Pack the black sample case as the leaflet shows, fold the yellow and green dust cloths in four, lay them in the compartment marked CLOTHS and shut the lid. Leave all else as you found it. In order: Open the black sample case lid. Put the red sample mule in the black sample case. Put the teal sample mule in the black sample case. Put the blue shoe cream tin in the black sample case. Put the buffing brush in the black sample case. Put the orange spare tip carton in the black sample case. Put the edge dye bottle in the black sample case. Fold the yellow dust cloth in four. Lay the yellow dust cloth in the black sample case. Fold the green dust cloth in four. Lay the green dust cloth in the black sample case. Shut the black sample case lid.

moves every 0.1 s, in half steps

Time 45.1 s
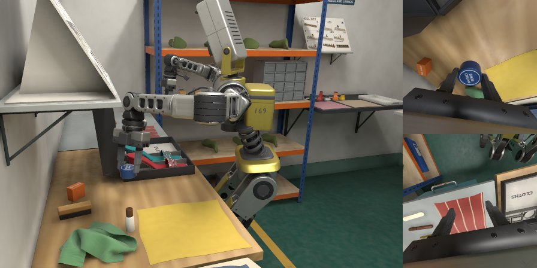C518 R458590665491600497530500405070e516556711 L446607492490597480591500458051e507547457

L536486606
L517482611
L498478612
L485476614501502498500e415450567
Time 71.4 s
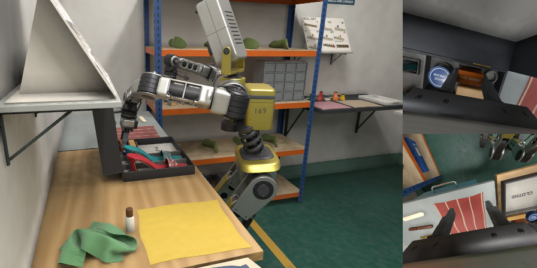C518 R458590665491600497530499405070e516556711 L415623591480598493468501595049e457546535

L500512500
L500508500
hold
hold
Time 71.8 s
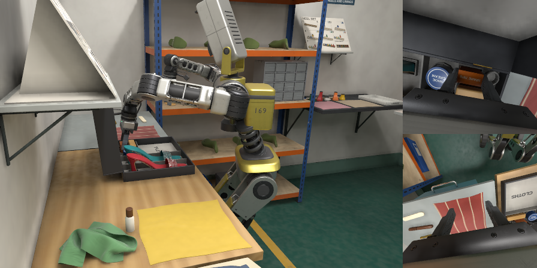C518 R458590665491600497530500405070e516556711 L415625591480598492468501595049e457547535

L500502500500500500510
L500502500500500500508
hold
hold
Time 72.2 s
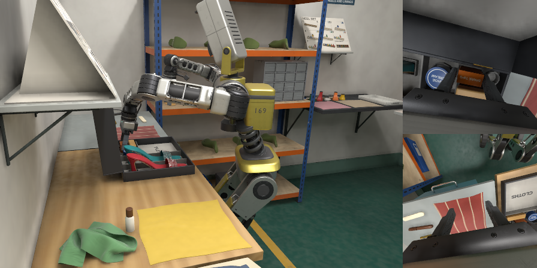C518 R458590665491600497530499405070e516556711 L415625591480598492468501595057e457547535

L500484500
L500456500
L511436485501496503497
L530434455498490508500e514432452
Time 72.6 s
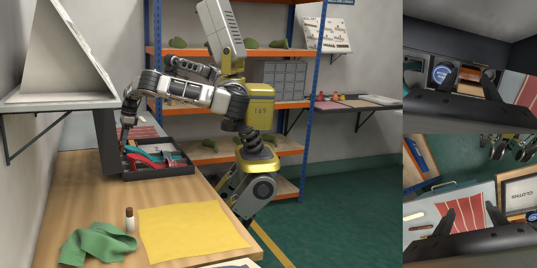C518 R458590665491600496530499405070e516556711 L416617590479597492467500594054e458542532

L546440432496484511496
L552446422495482513500
L554452418493482512497
L553454413493482512500
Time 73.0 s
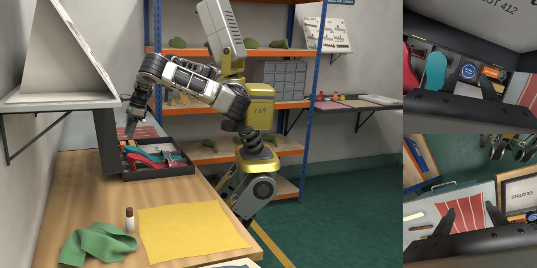C518 R458590665491600496530499405070e516556711 L426605575471595486456500590047e463527518

L551462407494484510500
L545470401495486509500
L538480397494488506497
L533490394496492502500e549486415
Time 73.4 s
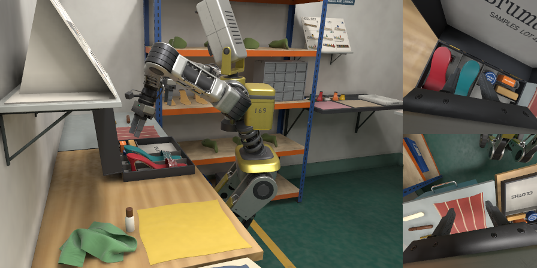C518 R458590665491600496530499405070e516556711 L436598554466592480447499585044e472520501

L525500392497496501500
L521506392497498501500
L518510393e558536399
L515512393e562566393
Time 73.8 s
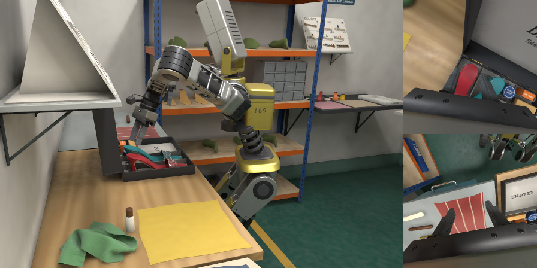C518 R458590665491600496530499405070e516556711 L441599531465591478446500584044e484523480

L516512392e572584396
L516512392e584588406
L516512392499498502500
L516512392
